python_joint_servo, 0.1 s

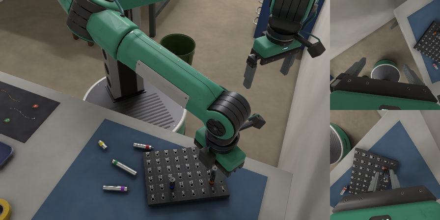R joints 96 1 -122 32 -59 78 106, 812 -88 67, 1 0 -100, 98 18 1, 28. L joints 95 27 -86 79 93 -97 52, 680 138 179, 0 0 -100, 0 -100 0, 110. Torso joints 552. Camera 1106 -371 729, -59 30 -75, 44 90 1
right.servo_j([1.675, 0.010, -2.131, 0.555, -1.036, 1.363, 1.850])
right.gripper.move(0.028)
left.servo_j([1.667, 0.474, -1.507, 1.379, 1.632, -1.691, 0.915])
left.gripper.move(0.110)
torso.move(0.552)

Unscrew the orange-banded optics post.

right.servo_j([1.669, 0.000, -2.157, 0.542, -1.017, 1.356, 2.279])
